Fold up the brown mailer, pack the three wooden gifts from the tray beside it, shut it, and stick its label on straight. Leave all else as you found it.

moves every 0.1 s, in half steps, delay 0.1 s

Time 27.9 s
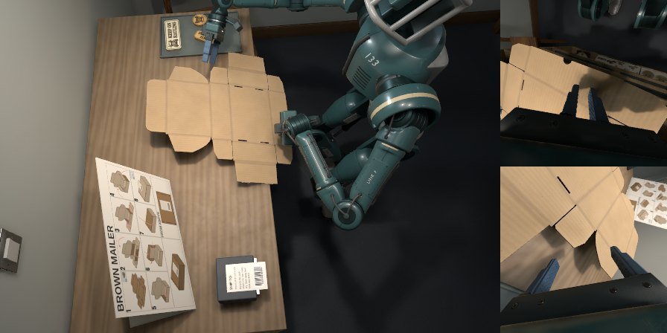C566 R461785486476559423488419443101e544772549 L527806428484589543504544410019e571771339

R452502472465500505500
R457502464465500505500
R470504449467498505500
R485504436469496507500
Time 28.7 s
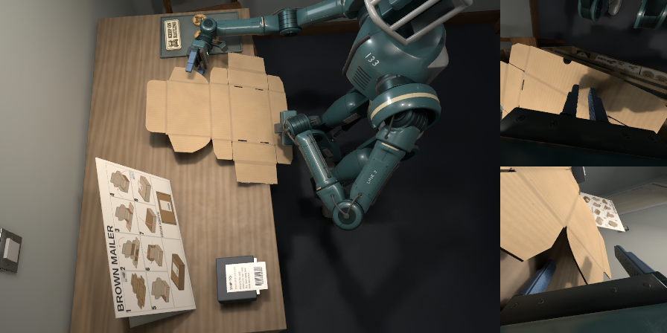C566 R448785466477511403497401489110e536777524 L527806428484589543504544410019e571771339

hold
R500500502
L500498500500500500516
L500476500
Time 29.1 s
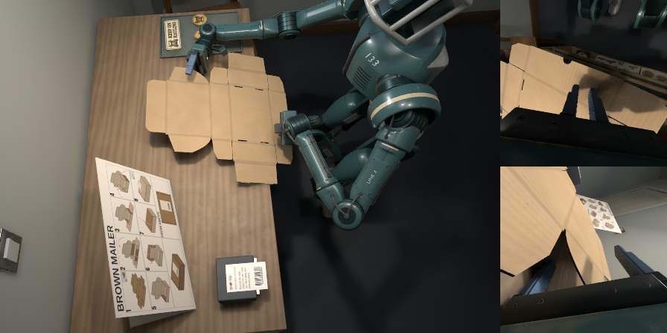C566 R448785464477509403498400491110e535777523 L527806428484589543505544410019e571771339

L496456502498500502526
L486464505495502510500e475484506
L473484508491502515522e473492514
L463496511486502523500e470500525
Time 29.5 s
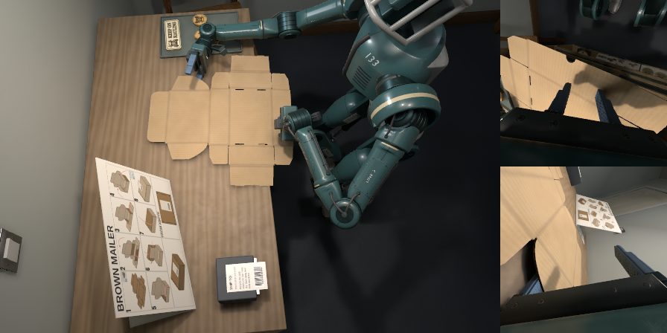C566 R448785465477509403498400491110e535777523 L525800429481589541503542409050e568768340

L454496516481502528517e465502531
L450496516479502530500
L446496515479502530513
L446498515479502532500
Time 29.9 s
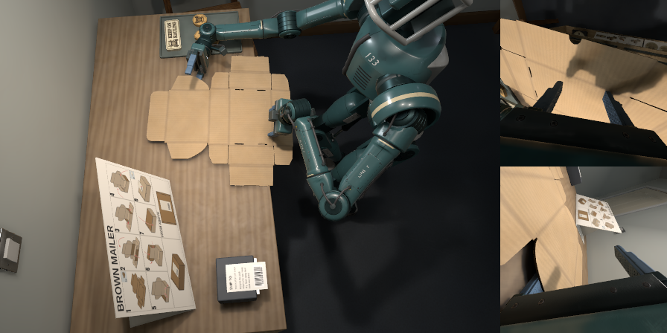C566 R448785465477509403498400491110e535776523 L516799432464589530494529405075e560768346

L448498516481500532511
L448498516481502532500
L450500516479502530506
L459510512484502525500
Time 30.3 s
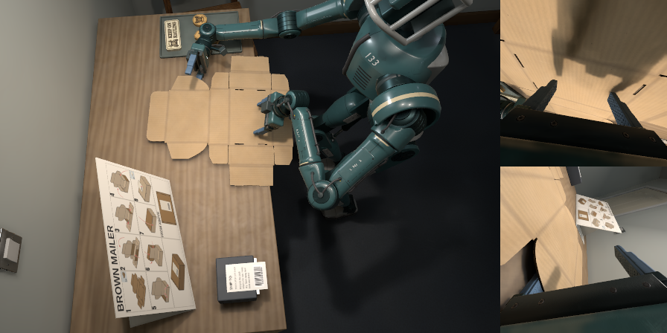C566 R448785465477509403498400491110e535776523 L504798435444581517488512401095e554769354

R502494500498498500500 L469522509488502519500
R516460499497486506500 L484536505493500511500e499510510
R532422499497474512500 L494540503
R546414500500470518500e494480526 L500536500
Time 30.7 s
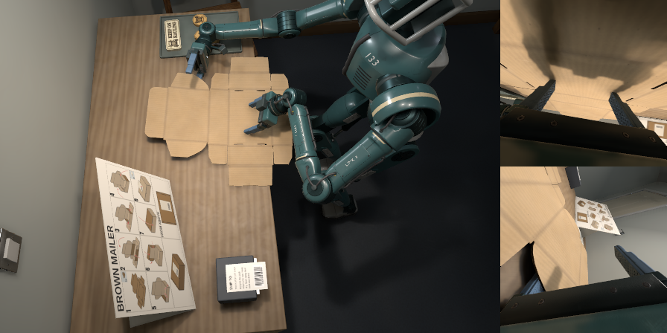C566 R449782465481508402500400492110e535775523 L497801437432573509486499401100e551771359

R554428503502474522500
R556448505504478526500
R554462503505482531500
R552472505505484533500
